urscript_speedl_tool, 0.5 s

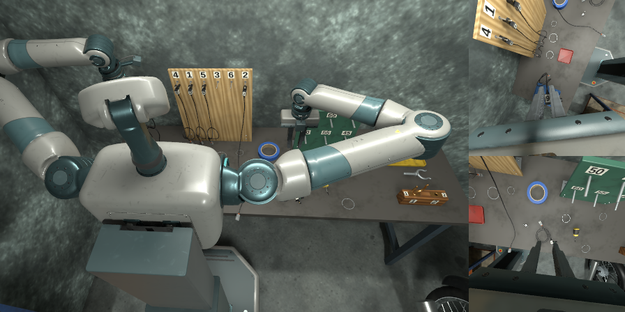R 198 825 676, 0 100 0, 100 0 -6, 30. L -396 666 751, 4 98 19, 39 16 -91, 14. Base. Camera 1131, -4 80 60, 100 5 0

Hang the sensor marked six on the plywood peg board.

speedl(in_tool([0.001, 0.002, 0.001, 0.00, 0.00, 0.00]), a=5) # right
rq_move(195) # right
speedl(in_tool([0.150, 0.041, 0.007, 0.12, -0.36, -1.40]), a=5) # left
rq_move(255) # left
set_base([0.000, 0.000, 0.000])
